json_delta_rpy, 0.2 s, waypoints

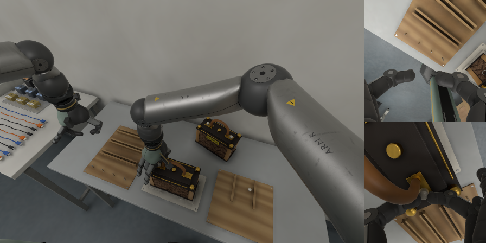R 444 135 136, 0 0 -100, -77 64 0, 7, tips 0 -15 129, 23 78 145, 0 10 131, -23 79 145. L 485 403 251, 0 0 -100, 27 -96 0, 25, tips 0 22 129, 23 -98 133, 0 -21 131, -23 -103 129. Base. Camera 135 11 760, 66 6 -75, 9 -100 0

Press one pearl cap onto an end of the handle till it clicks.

{"right": {"position": {"x": -0.9, "y": -0.8, "z": 2.7}, "grip": 0.00, "thumb": {"thumb_x": 0.0, "thumb_y": 16.9, "thumb_z": -11.4}, "index": {"index_x": 0.0, "index_y": -0.1, "index_z": 0.1}, "middle": {"middle_x": 0.0, "middle_y": -25.8, "middle_z": -20.0}, "ring": {"ring_x": 0.0, "ring_y": -0.4, "ring_z": 0.2}}, "left": {"position": {"x": -0.6, "y": -0.4, "z": 0.7}, "rotation": {"roll": 0.1, "pitch": -0.1, "yaw": 0.0}, "thumb": {"thumb_x": 0.0, "thumb_y": -0.1, "thumb_z": 0.0}, "index": {"index_x": 0.0, "index_y": -3.9, "index_z": -3.8}, "middle": {"middle_x": 0.0, "middle_y": 0.0, "middle_z": 0.1}, "ring": {"ring_x": 0.0, "ring_y": 0.4, "ring_z": -0.4}}}
